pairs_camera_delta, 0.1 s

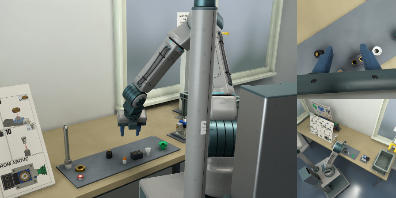R -77 139 1279, -12 68 72, 98 -2 19, 52. Base. Camera 610, 1 -96 -29

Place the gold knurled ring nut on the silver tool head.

position x=-44 y=+18 z=-35 rotation rx=+2.5 ry=-12.2 rz=-0.9 | base forward=+0 left=+0 turn_left=+0.0
